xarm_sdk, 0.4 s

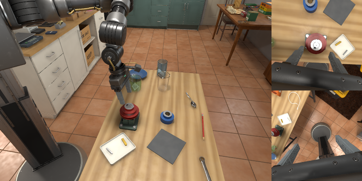R 385 32 473, 0 0 -100, 0 -100 0, 110. L 386 493 169, 16 12 -98, 59 -80 0, 76. Camera 876 212 648, -64 44 -62, 57 82 -1
right.set_servo_cartesian([385.1, 32.3, 473.1, 180.0, -0.1, 0.0])
right.set_gripper_position(850)
left.set_servo_cartesian([385.9, 492.9, 168.9, -180.0, -11.8, 36.5])
left.set_gripper_position(588)

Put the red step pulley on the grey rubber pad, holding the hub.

right.set_servo_cartesian([385.5, 32.9, 473.2, 180.0, 0.0, 0.0])
left.set_servo_cartesian([397.5, 503.2, 109.3, -180.1, -11.9, 36.5])
left.set_gripper_position(467)
